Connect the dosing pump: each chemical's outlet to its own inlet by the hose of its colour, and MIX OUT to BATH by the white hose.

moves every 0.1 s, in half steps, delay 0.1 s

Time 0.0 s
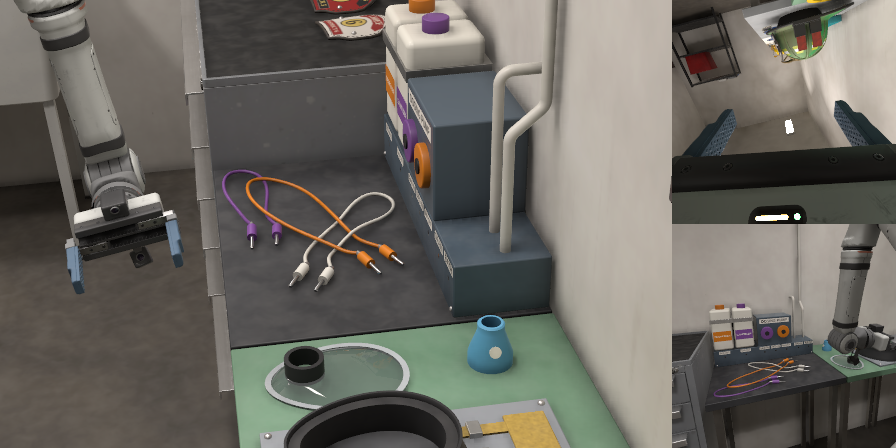C529 R431669535523508403597486522110e393575587

hold
B504500500
B513500500
B525500500
B534500500
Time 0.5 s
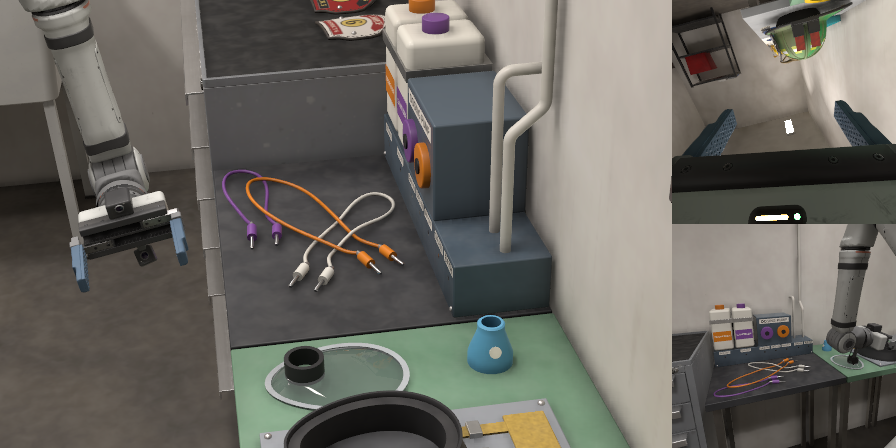C529 R433669536523508403596486522110e395575588

B538500500
B536500500
B529500500
B517500500
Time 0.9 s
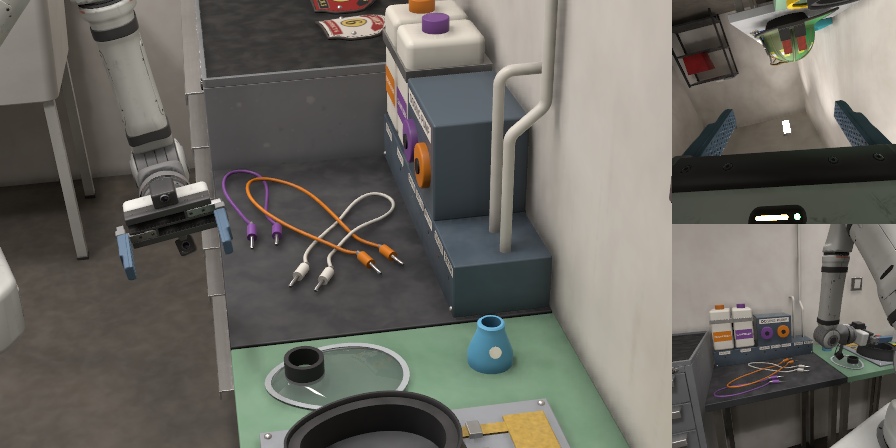C529 R447670543523508403597486522110e407575594

hold
hold
hold
hold
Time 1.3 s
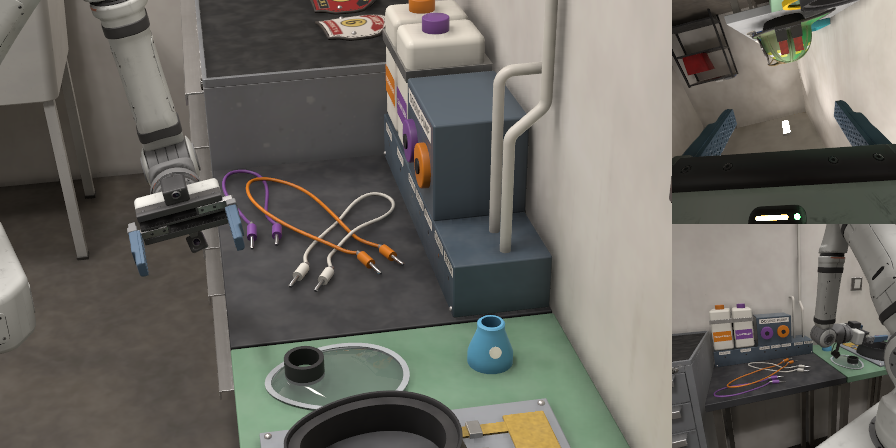C529 R449669544523508403597486522110e411575596

hold
R498498501
R500494506505504496500
R499488513512508491460
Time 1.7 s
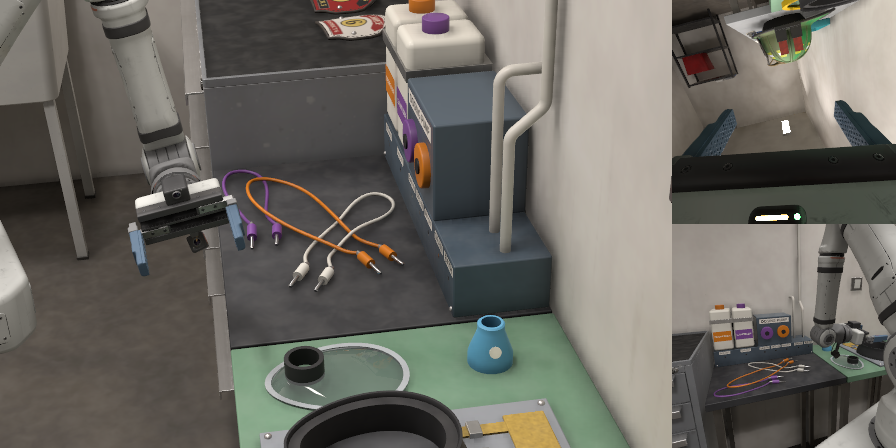C529 R449669544523509403597485521110e410575596

R496478525520514484460
R497470537528518477460
R498466552538524469460
R500462562544526462460
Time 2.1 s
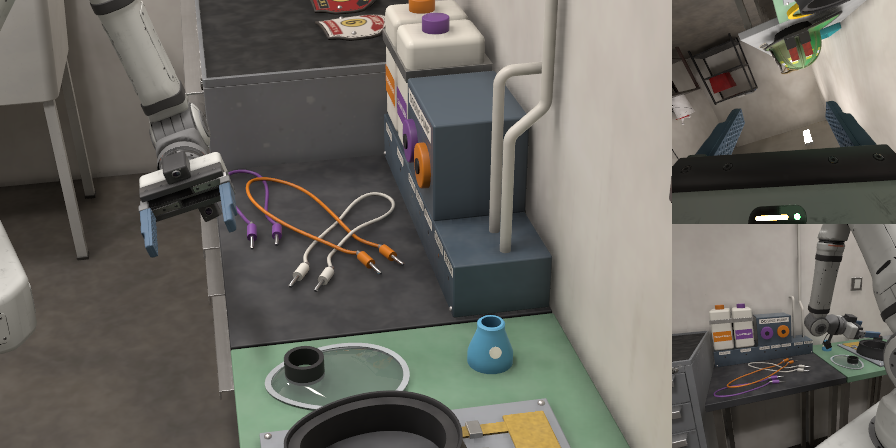C529 R448664551514524404595469505082e399567597

R502464568547528461460
R504466573547526461460
R510470578548526463464
R511470581548524463500
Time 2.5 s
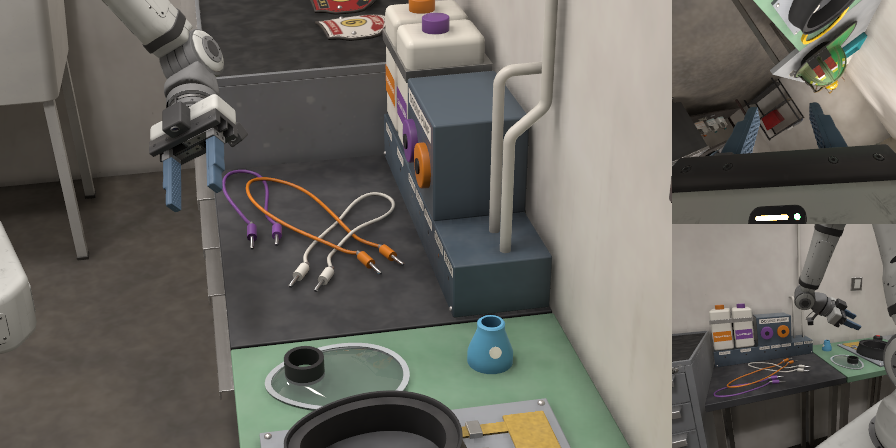C529 R449657566507552415582448475046e383560596

R515474582550524462500
R517476586550522462500
R520478589550522462500
R523478590551522464500
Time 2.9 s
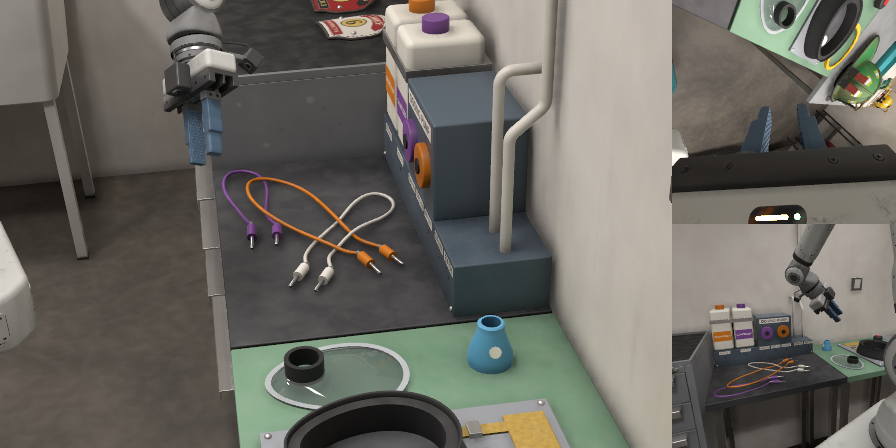C529 R452652583512576436561444444028e372557593

R523480592553522463500
R526480593553520465500
R527482595553520465500
R527482595553520465500
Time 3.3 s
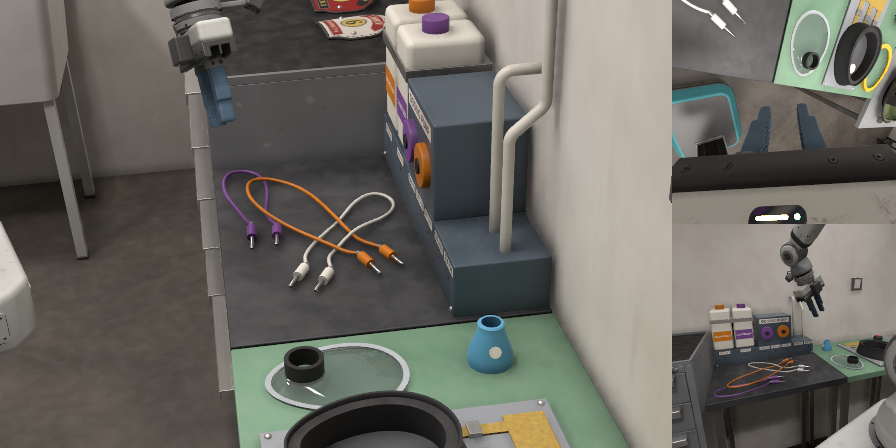C529 R457647602525590464539457419028e365556591

R527484595556520467500
R526484593557518468500
R524488583551516470500
R519490570544514475500
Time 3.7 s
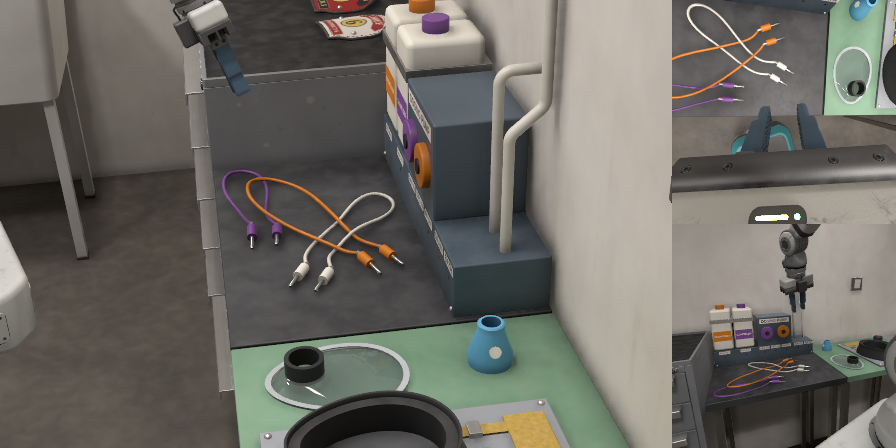C529 R462644621542591495521485403028e359555589

R512494549532510484500
R507496531522506490500
R504498516511502494500
hold
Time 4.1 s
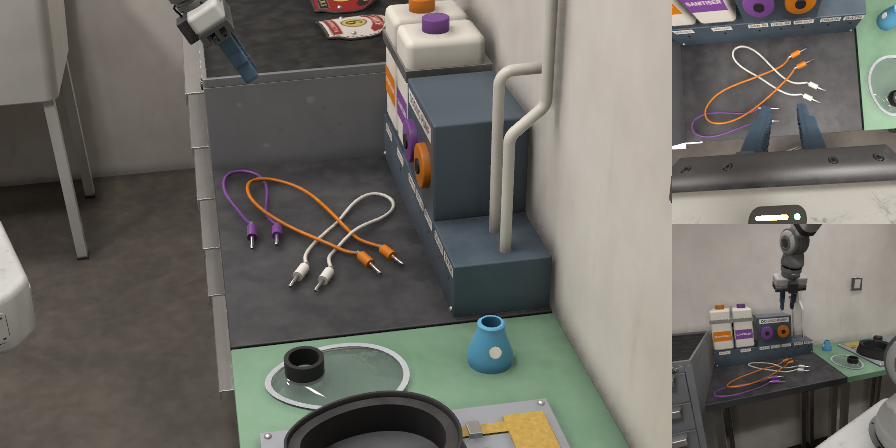C529 R464643628549587507515500401028e357555589

hold
hold
R500502500
R500508500e500506500
R500518500e500518500
